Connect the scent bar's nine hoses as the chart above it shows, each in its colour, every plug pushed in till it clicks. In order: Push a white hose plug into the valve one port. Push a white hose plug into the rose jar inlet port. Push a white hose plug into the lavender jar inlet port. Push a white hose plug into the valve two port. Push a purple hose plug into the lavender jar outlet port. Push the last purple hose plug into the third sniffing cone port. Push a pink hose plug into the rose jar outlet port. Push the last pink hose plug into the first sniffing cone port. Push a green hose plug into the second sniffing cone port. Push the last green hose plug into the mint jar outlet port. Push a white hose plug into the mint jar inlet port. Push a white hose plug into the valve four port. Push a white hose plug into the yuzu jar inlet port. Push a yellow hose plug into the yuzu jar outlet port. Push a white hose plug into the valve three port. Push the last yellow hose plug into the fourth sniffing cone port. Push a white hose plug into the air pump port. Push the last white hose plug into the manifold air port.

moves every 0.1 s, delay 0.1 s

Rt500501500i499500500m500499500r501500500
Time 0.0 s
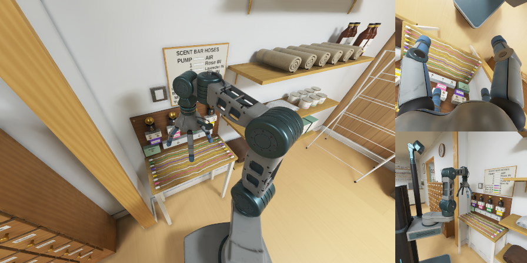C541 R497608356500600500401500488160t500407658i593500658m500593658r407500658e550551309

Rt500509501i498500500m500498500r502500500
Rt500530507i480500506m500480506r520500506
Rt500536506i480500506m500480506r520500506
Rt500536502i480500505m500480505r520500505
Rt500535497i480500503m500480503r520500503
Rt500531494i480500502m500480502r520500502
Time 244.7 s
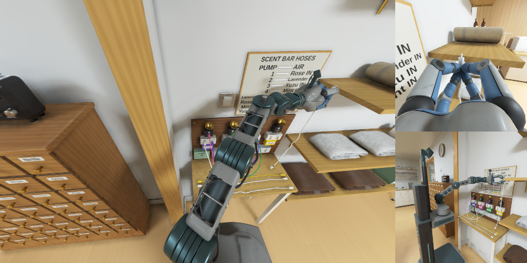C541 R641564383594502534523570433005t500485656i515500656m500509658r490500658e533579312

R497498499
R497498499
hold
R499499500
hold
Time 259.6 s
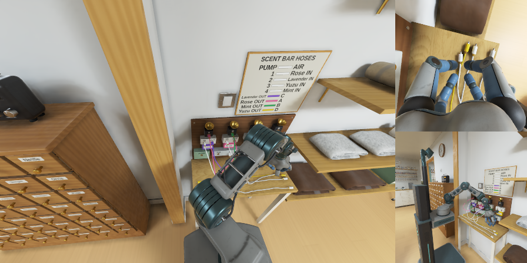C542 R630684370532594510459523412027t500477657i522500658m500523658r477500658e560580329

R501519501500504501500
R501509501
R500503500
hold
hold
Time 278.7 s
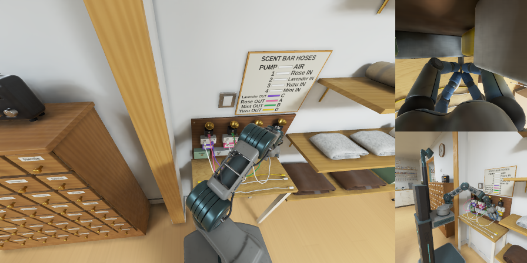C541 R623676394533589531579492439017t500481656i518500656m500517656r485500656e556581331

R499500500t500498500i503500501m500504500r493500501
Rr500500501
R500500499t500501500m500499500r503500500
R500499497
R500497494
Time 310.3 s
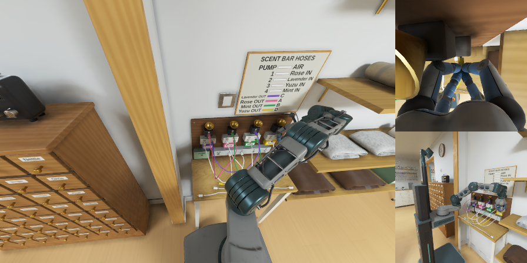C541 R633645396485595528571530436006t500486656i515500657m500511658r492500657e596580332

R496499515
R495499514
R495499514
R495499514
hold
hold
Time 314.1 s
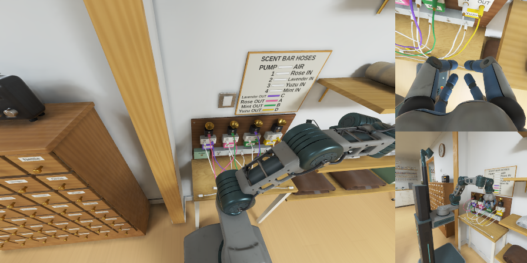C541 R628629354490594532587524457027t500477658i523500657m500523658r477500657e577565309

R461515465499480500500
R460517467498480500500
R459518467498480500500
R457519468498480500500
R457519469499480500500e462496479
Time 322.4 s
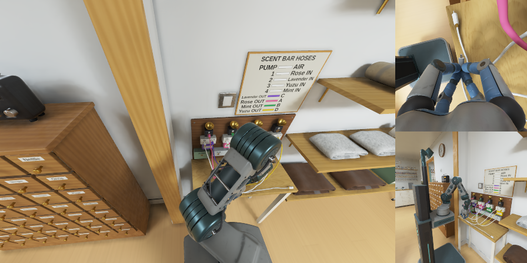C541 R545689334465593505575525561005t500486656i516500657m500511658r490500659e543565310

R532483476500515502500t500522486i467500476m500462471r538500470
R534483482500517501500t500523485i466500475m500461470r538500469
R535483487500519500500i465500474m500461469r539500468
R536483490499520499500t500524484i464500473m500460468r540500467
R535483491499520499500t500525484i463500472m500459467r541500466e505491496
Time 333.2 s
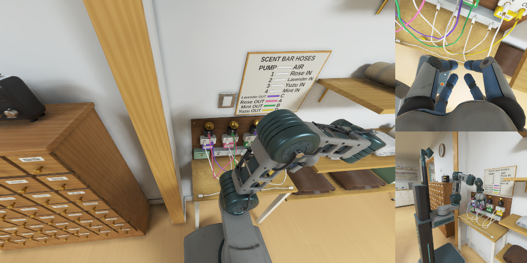C541 R608631345486594530593522472026t500477658i523500658m500523658r477500658e555552306

R474521466498479500500
R473522468498480500500
R472524471498480500500
R469527477498481500500
R465530484499483500500
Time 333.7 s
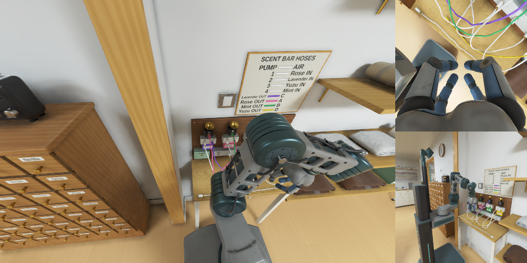C541 R594642327477595522597522507026t500477658i523500658m500523658r477500658e546553303

R462533491499485501500
R460536497499486501500
R458538500500486502500
R457539501500487502500
R458538502500487502500
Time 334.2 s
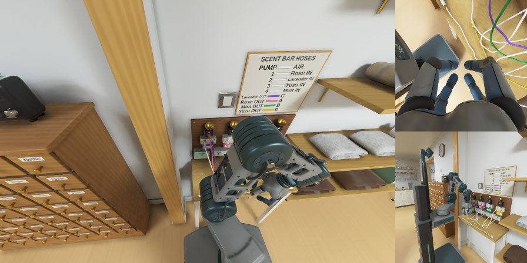C541 R574660322470594515591523534026t500477658i523500658m500523658r477500658e539553300

R458537503500487501500
R459536506501489500500
R462534512501491498500e500511504
R466531520501492496500e496513507
R469528526502494494500e493514511
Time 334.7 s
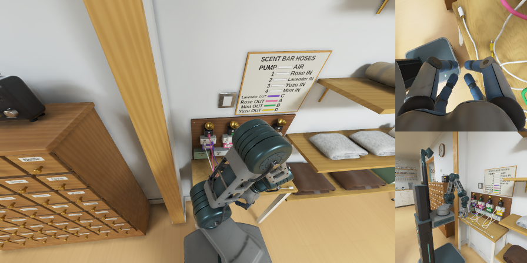C542 R552680325466594509581524553026t500477658i523500658m500523658r477500658e540557302

R474526531502496493500e491513516
R480522533502497493500
R489517531503498494500
R501511528502499496500
R511506525501500498500
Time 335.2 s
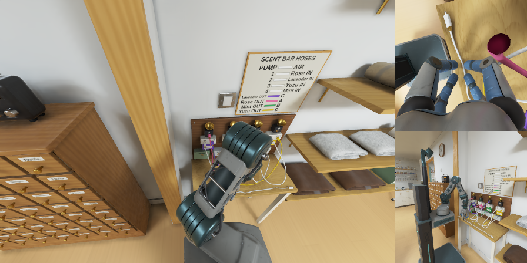C542 R540693340476597509579514560026t500477658i523500658m500523658r477500658e538564311

R517502523501500499500
R518501520
R517500518
R513500514
R509500509
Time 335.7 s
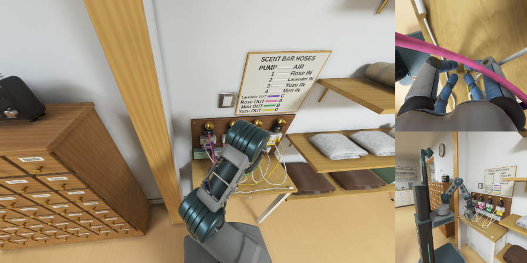C541 R547695352478597510579512561026t500477658i523500658m500523658r477500658e541568319

R505500505
hold
hold
hold
hold
hold
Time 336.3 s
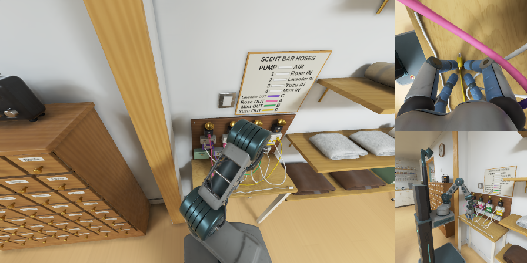C541 R550695354478597510579512561026t500477658i523500658m500523658r477500658e543569320

R500501500499499500500
hold
R500503501498498499500
R499506500497498498500
R498507500498499498500
R498506500499499498500
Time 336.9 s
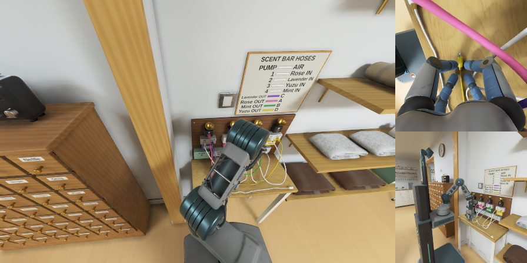C541 R550696354479597507577512562026t500477658i523500658m500523658r477500658e542570322

R499505500499500498500
R499505501499500498500
hold
hold
Rt500505500i495500500m500496501r502500502
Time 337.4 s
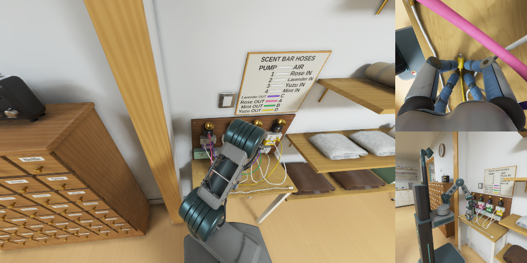C541 R549698354483598505577510562026t500477658i523500658m500522657r479500656e541570323

Rr502500501
Rt500506500i494500500m500496500r503500501
Rt500506500i494500500m500495500r503500501
Rt500501500i499500500m500495500r503500501
R499503500500500501500i500500499r503500501
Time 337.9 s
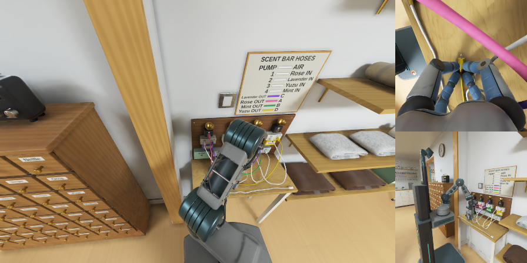C541 R549698355483598506577510563015t500483658i518500658m500517657r484500657e541570323

Rt500499499m500496500r504500501
Rm500495500r504500500
Rr504500500
Rm500494500r505500500
Rm500499500r506500500
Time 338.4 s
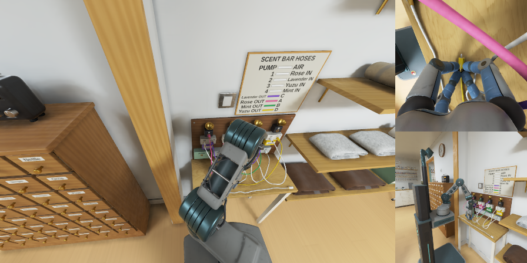C541 R549698355482598506577510563012t500482658i519500658m500513658r488500658e541570323

Rm500499499r506500499
Rt500505498i492500497m500490495r509500495
Rt500514493i479500489m500476486r522500486
Rt500509496i486500493m500482491r516500491
Rt500505498i491500496m500486493r512500493
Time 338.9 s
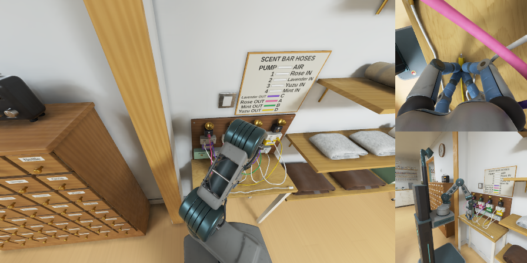C541 R550698354483598506577510562007t500485656i515500656m500512658r490500658e541570323

Rt500506497i490500495m500485492r514500492
R498503500500500501500i489500494m500483491r515500491
R499501500500500502500t500507496i487500493m500482490r516500490
R500498499500500503500t500508496i486500493m500481490r517500490
R502495497500500503500t500509496i485500492m500480489r518500489
R504492493500500505500t500510495i484500491m500479488r520500488
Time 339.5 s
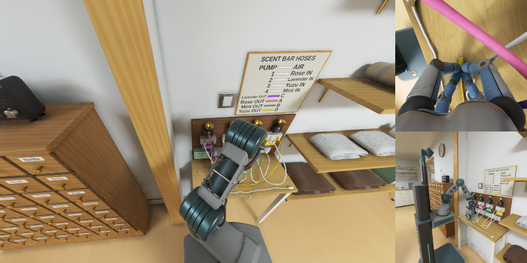C542 R549697354480598506577512563007t500485656i515500656m500512658r490500658e542570322

R504491489499500507500t500509495i485500492m500480488r518500489
R505491487499500507500t500510495i483500491m500478487r520500488
R504493486499500506500t500509495i485500492m500480488r519500489
R503495489499500505500r518500489
R502497493499500503500t500511494i482500489m500476486r522500486
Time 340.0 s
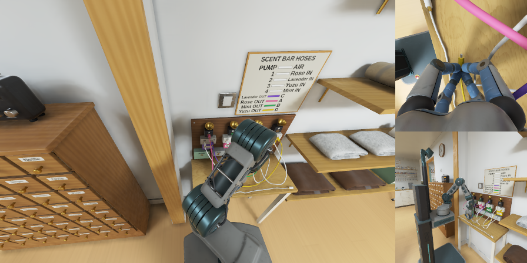C541 R551693349471596505576520562007t500485656i515500657m500512658r490500658e547568319

Rt500514492i478500486m500473482r525500483
Rt500515492i476500485m500471481r527500482
hold
hold
hold
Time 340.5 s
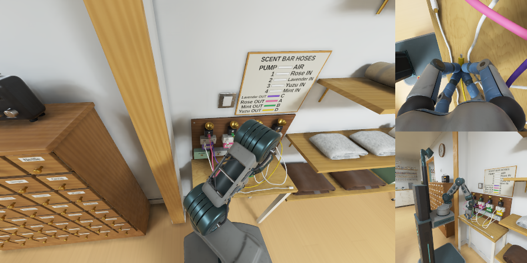C541 R552692347468595504575522562007t500485656i515500656m500511658r490500658e548568318

hold
hold
R502499495500500501500t500519489i471500481m500466476r532500477
R504497488500500502500t500520488i470500479m500465474r533500475
R509494478500500503500
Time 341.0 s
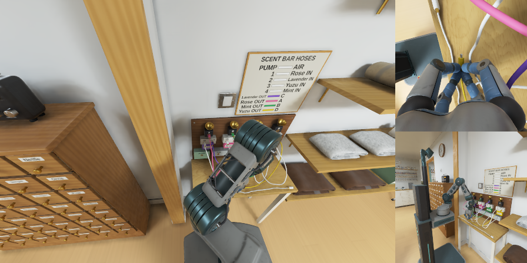C542 R552692345468594504575523562006t500485656i515500657m500511658r490500658e548568318

R513492470500501503500
R519489466500503503500t500521487i468500477m500463472r535500473
R524485466500506503500t500523485i466500474m500461469r537500470
R529483472500510502500i465500473r538500469
R533482479500514501500t500524484i464500472m500460467r538500468
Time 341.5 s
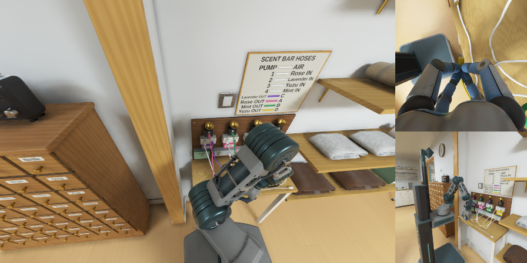C541 R562686330463593507578526557006t500485656i515500656m500511658r490500658e552564309

R536481485500517500500i463500472m500459466r539500467
R537480488499518500500t500525483i462500470m500458465r540500466
R536480489499519499500t500526483m500458464r541500465
R536480490499519499500t500526482i461500468m500457463r541500463
R535480490499519499500t500527481i460500467m500456461r542500462
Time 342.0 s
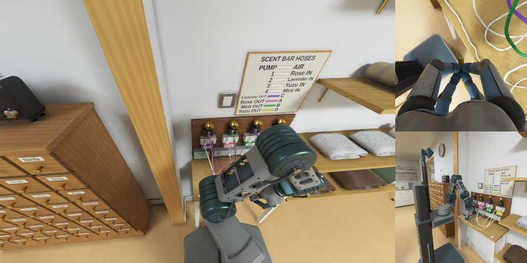C541 R580675323468593518592526530006t500485656i515500656m500510658r491500658e556560302

R534479492500519500500t500525483i462500470m500459465r540500466
R534476496501519501500t500528481i459500466m500456461r543500461
R533473501501518501500t500525483i462500470m500459465r540500465
R532469506502518502500t500528481i459500466m500456461r543500461
R531466510503518502500
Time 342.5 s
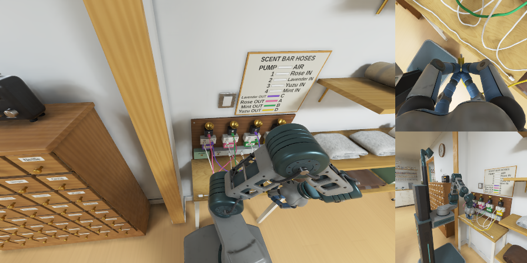C541 R599662321475593528596527497006t500485656i515500656m500510658r490500658e559558300

R531464513504518502500
R530464514505518502500
R529464515506518502500
R529465516506518502500
R527467521506517502500
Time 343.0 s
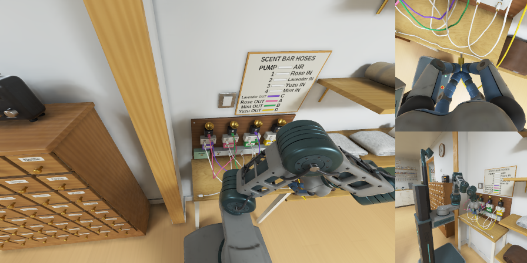C541 R615643328484590541589531467005t500485656i515500656m500510658r490500658e565555300

R524471527505515502500
R519479535505512501500
R515486543505509500500
R510492550504506500500
R508496554504505500500
